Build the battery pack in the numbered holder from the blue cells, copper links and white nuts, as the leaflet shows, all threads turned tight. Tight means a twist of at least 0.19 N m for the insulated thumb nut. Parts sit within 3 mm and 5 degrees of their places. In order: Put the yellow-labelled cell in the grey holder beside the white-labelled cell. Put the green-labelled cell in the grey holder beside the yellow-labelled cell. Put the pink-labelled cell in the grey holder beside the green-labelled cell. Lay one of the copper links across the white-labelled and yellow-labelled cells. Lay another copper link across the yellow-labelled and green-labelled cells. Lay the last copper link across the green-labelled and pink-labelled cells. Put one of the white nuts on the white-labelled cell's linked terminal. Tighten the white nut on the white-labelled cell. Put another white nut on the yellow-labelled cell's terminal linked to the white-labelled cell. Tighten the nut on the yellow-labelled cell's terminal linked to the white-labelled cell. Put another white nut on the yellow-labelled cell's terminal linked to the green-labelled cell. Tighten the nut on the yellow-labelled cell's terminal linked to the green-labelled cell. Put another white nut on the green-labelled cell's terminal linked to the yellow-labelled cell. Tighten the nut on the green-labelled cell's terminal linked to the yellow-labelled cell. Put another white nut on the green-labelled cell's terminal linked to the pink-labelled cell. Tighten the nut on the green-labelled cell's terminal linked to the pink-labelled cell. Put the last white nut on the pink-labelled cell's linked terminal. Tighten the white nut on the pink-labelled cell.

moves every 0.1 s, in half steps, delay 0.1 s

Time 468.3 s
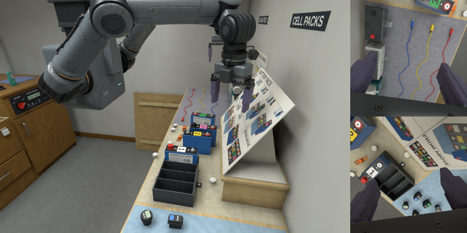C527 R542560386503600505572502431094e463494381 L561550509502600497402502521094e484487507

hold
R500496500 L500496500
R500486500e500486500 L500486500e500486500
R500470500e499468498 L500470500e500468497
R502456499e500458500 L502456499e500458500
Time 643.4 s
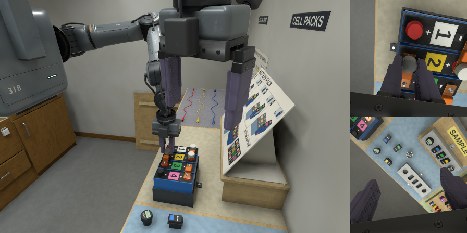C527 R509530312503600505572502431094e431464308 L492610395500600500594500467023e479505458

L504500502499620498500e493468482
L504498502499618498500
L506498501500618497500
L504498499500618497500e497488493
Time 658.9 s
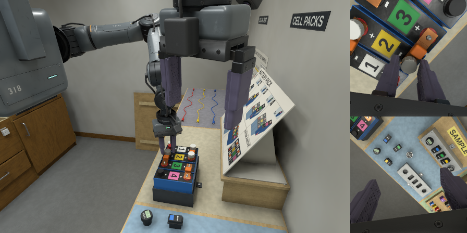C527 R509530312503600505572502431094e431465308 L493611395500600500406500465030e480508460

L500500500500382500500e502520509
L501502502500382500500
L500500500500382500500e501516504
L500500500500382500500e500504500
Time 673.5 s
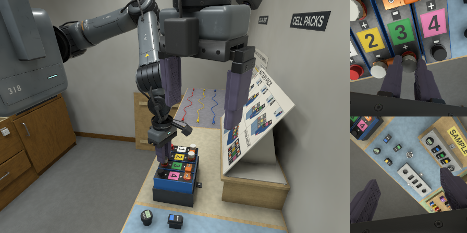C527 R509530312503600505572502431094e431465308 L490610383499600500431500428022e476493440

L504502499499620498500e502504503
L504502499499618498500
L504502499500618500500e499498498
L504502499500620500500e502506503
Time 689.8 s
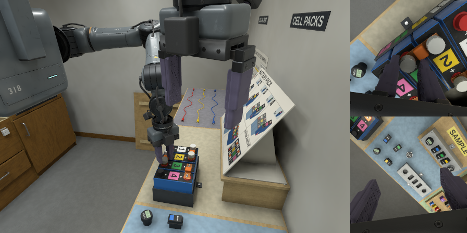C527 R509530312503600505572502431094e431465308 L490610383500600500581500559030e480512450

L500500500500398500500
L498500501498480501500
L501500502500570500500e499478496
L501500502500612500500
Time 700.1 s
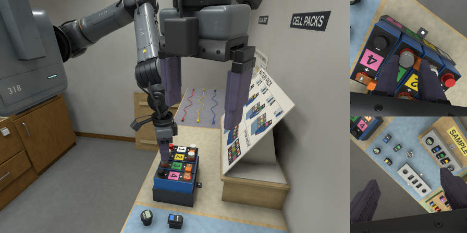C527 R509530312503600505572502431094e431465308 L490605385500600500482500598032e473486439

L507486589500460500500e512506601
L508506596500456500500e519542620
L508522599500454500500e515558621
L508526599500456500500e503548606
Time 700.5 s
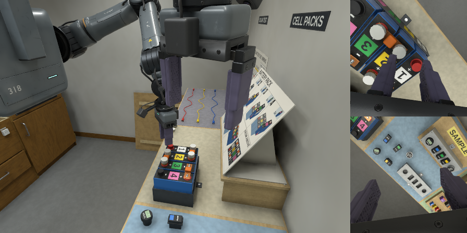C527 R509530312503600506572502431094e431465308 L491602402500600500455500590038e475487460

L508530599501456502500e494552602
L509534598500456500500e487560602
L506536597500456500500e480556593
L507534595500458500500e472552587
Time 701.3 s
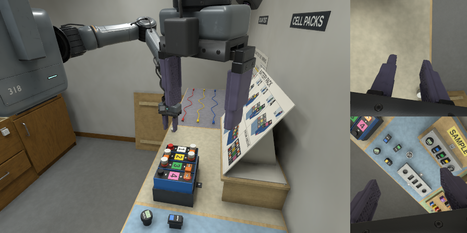C527 R509530312503600505572502431094e431465308 L494616445500600499409500542038e465511503

L507536595500456500500e457522552
L507536595500456500500
L508538593500458500500e458530544
L506540587500462500500
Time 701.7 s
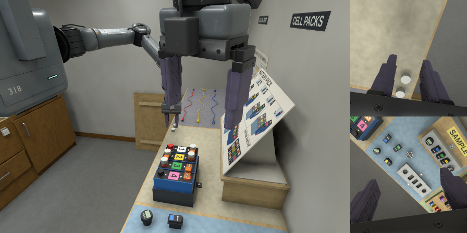C527 R509530312503600505572502431094e431465308 L496624466500600500401500510038e455516515

L505536567500470500500
L505528545500480500500
L503516520502490499500
hold
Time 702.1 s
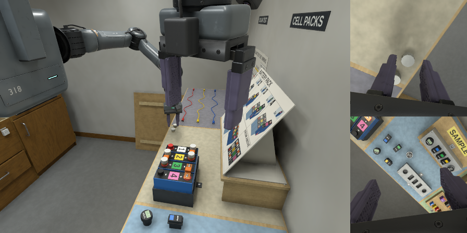C527 R509530312503600505572502431094e431465308 L497632482500600500401500487038e449521520

hold
hold
L498514501
L497528502498502501500
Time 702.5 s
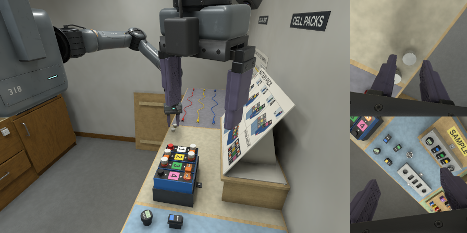C527 R509530312503600505572502431094e431465308 L497632482500600500401500485038e449521521

L496530501
L498524501
L500516500
hold
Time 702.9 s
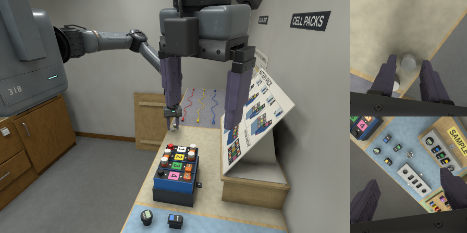C527 R509530312503600505572502431094e431465308 L496638483499600500401499486038e451524519

hold
L502498499499500498479
hold
L500500500
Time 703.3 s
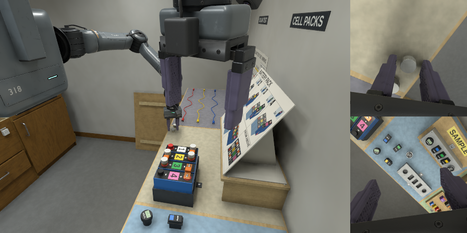C527 R509530312503600505572502431094e431465308 L496639483500600499401500486038e451524519

hold
hold
hold
hold
L500500500501500502493
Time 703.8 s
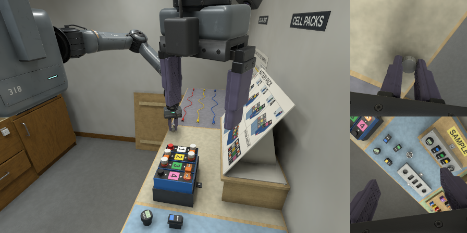C527 R509530312503600505572502431094e431465308 L496639482500600499401500486022e450524520

L500500500501500502504
hold
hold
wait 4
L502486490500488500500
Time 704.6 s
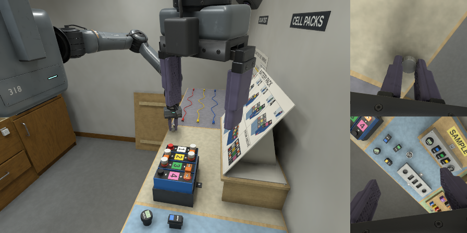C527 R509530312503600505572502431094e431465308 L496639483499600500401499486022e451524519

L503472475500470500500
L507460448500440500500
L510456423500412500500
L514456409500398500500e540496460
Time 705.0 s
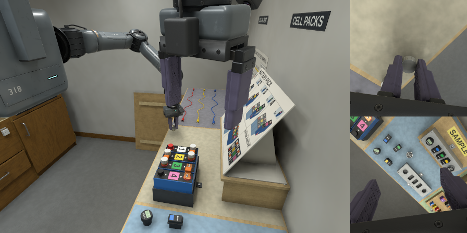C527 R509530312503600505572502431094e431465308 L497633477500600499407500462022e452523518

L513460408500394500500e543494455
L513460405500392500500
L510460407500392500500
L513460408500390500500
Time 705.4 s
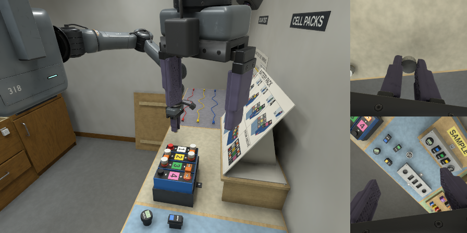C527 R509530312503600505572502431094e431465308 L501623454500600500471500404022e463523507

L513462408500390500500
L512462406500392500500e543490429
Re500498500 L512464406498392501500e543466422
Re501498502 L515462406498390501500e539442415
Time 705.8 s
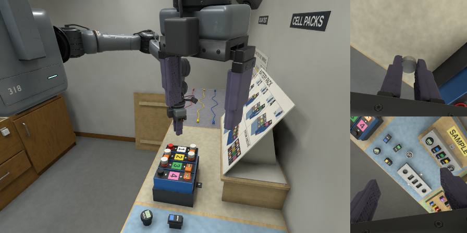C527 R509530312503600505572502431094e431465308 L503616436501600500541500409022e470522496

L513462408500390500500e533438410
L513460408500392500500e526452410
L512462409500392500500e518460411
L513464408500392500500e513464408
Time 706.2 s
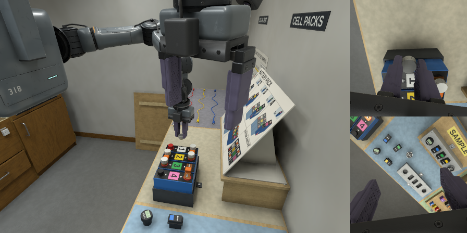C527 R509530312503600505572502431094e431465308 L507606413500600500597500477022e478508472

L513470408500390500500e508478411
L513474408500390500500e504488409
L512484409498392501500e500496410
L511504414499400498500e496506408
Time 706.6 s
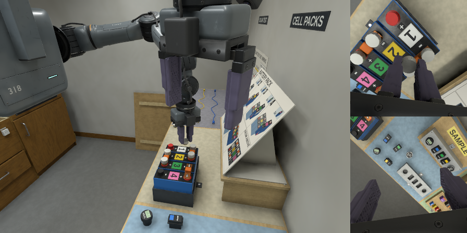C527 R509530312503600505572502431094e431465308 L509600395500600501588500548022e480505457

L510522426500414500500e495524420
L505538452500444500500e497536448
L504542479499472498500e500532477
L501528494
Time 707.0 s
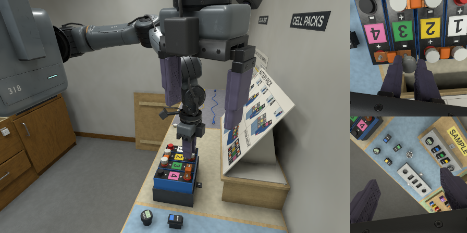C527 R509530312503600505572501431094e431465308 L511604379499600501544500590022e479510440

L502510499
L500502500500500500500
L500500500
hold
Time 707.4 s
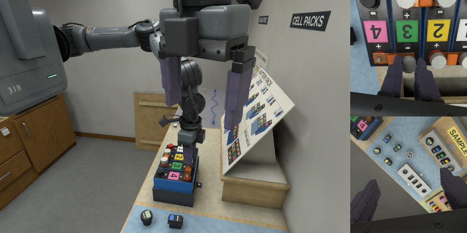C527 R509530312503600505572502431094e431465308 L512608379500600500540500592022e479512439

L500500500500496500500
L502502499500476500500
L502506499500456500500
L502510499500450500500
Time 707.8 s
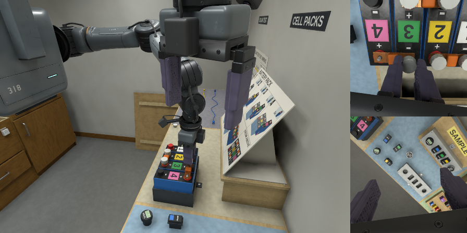C527 R509530312503600505572502431094e431465308 L512608378500600500528500596022e479514439

L502510499500464500500
L500508500500524500500
L500502500499584498500e499476498
L500502500500612500500
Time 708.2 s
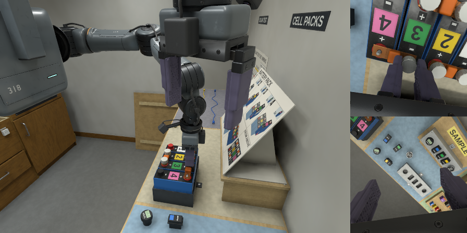C527 R509530312503600505572502431094e431465308 L512610378500600500519500598022e479515439

L500502500500620500500
L500502500500620500500e494466489
L501502502500618500500
L501502502500618500500
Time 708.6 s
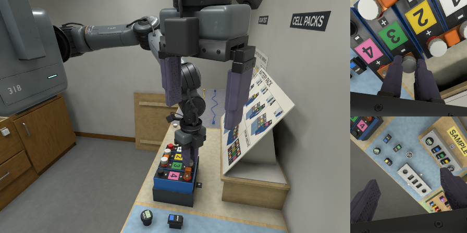C527 R509530312503600505572502431094e431465308 L512610378500600500587500549022e478509437

L501502502499620498500e491468482
L501502502499618498500
L503502500500618497500e494484489
L503502500502618499500e499500496
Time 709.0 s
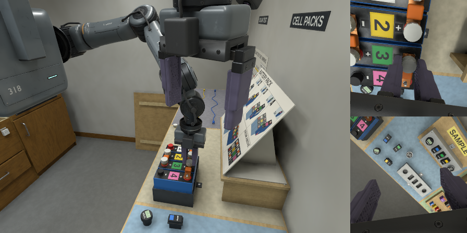C527 R509530312503600505572502431094e431465308 L512610378499600500588500452022e476501433

L503502500500618497500e502506499
L503502500499618498500e501502502
L503502500499618498500e500500500
L503502500499618498500e501502502
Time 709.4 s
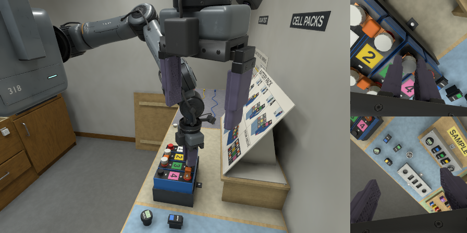C527 R509530312503600505572502431094e431465308 L512610378499600500528500404022e476501433

L504502499499618498500e501504502
L504502499499618498500e500500500
L503502498499620498500e500502500
L503502498499620498500e500500500
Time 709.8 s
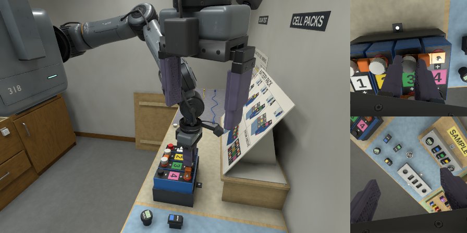C527 R509530312503600505572502431094e431465308 L512610378500600500443500418022e476501433

L503502498499618498500e501502502
L502502499499618498500e501502502
L502502499500618500500e501504502
L502502499500618500500e501504502
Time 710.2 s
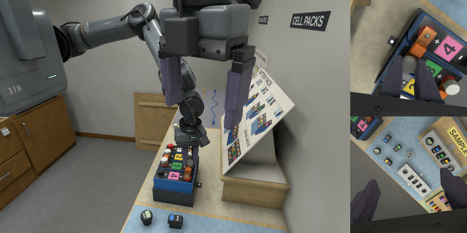C527 R509530312503600505572502431094e431465308 L512610379500600500400500493022e476501433

L502502499498618501500e501502502
L500502497498618501500e498494497
L500502497500612500500
L499502498500570500500
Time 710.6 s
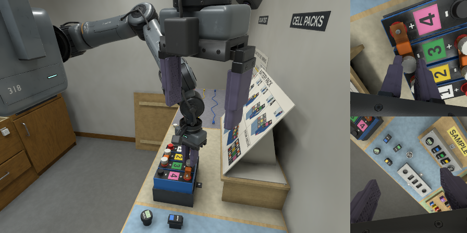C527 R509530312503600505572502431094e431465308 L512610378500600500433500574022e476500432

hold
hold
L500502500500500500500
hold
L500502500500500500510
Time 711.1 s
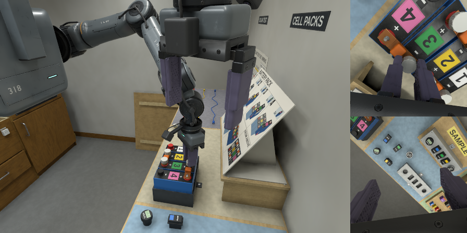C527 R509530312503600505572502431094e431465308 L512610378500600500459500591022e475498431

L499502498500498500508
hold
hold
L502500499500492500500
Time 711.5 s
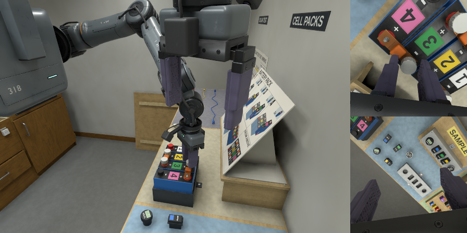C527 R509530312503600505572502431094e431465308 L512610378500600500458500591030e475499431

L502500499500450500500
L500500500500406500500e517540530
L500500500500386500500
L501500502500382500500
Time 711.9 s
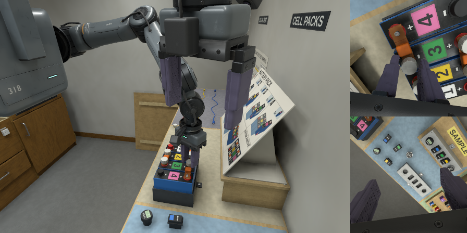C527 R509530312503600505572502431094e431465308 L512610378500600500421500562030e476503433

L502498499500382500500
L501500502500382500500
L500500500500382500500e503522507
L500500500500382500500
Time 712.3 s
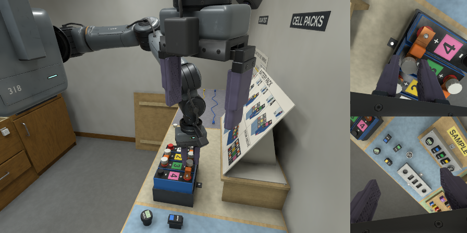C527 R509530312503600505572502431094e431465308 L512610378500600500403500477030e478511437

L502498499500382500500
L498502501500382500500e499520506
L500500500500382500500e498504501
L500500500500382500500e500502500
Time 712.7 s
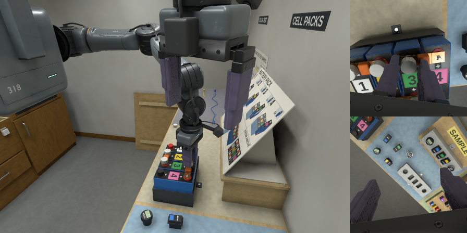C527 R509530312503600506572502431094e431464308 L512610378500600500457500410030e479515439

L498500501501382502500e502504499
L502498499500380500500e498496497
L500502500500382500500e498498497
L500498500500382500500e500500500
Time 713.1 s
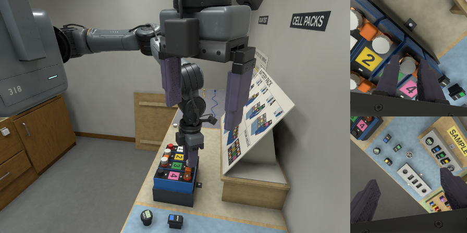C527 R509530312503600505572502431094e431465308 L512610378500600500544500410030e479515439

L500498500500380500500e501502502
L498502501500382500500e500496500
L500500500500382500500e499502498
L500498500500382500500e500500500
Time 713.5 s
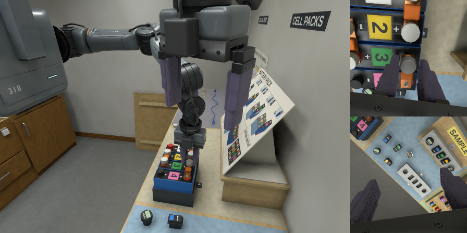C527 R509530312503600505572502431094e431465308 L512610378500600500598500478030e479515439

L500502500498380501500e498500501
L500500500500382500500e500506500
L500500500501382502500e499502496
L500500500500382500487e499498498
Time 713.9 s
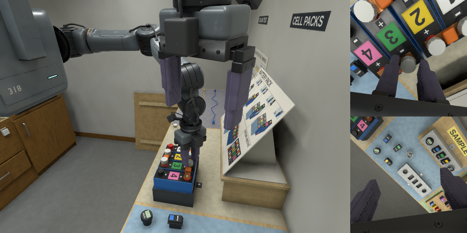C527 R509530312503600505572502431094e431465308 L512610378500600500578500563030e479516439

L500500500500382500500e501502502
L500498500500398500500
L500498500500480500500
L500500500500570500500e500480497
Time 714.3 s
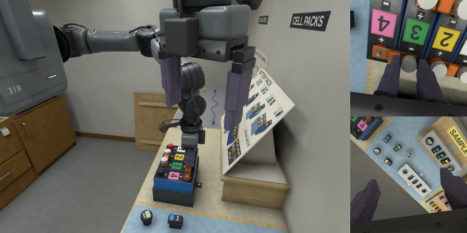C527 R509530312503600505572502431094e431465308 L512610378500600500520500598022e479517439

L500502500500610500500
L500502500500618500500
L500502500500620500493
L500502500500618500504
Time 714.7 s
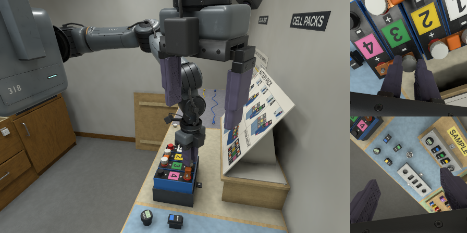C527 R509530312503600505572502431094e431465308 L512610378500600500581500558022e479512438

L501502502500618500500
L501502502500618500500e493468488
L501502502500618500500
L501502502502620499500
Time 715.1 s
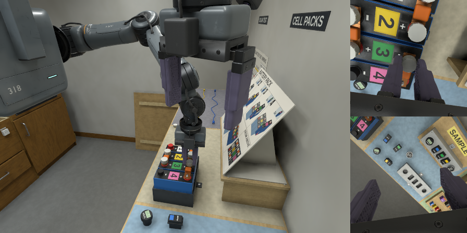C527 R509530312503600505572502431094e431465308 L512610378499600500596501473022e478506436

L501502502500618497500
L503502500499618498500e495484494
L503502500500618500500e499498498
L503502500499618498500e501502502
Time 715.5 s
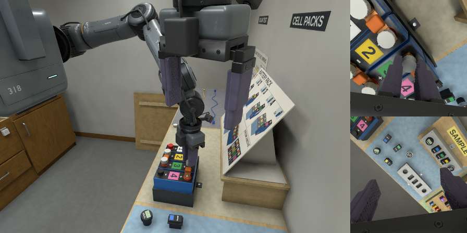C527 R509530312503600505572502431094e431465308 L512610378499600500528500404022e476501433

L503502500499618498500e501502502
L504502499499620498500e501504502
L504502499499618498500e501502504
L504502499499618498500e500500500
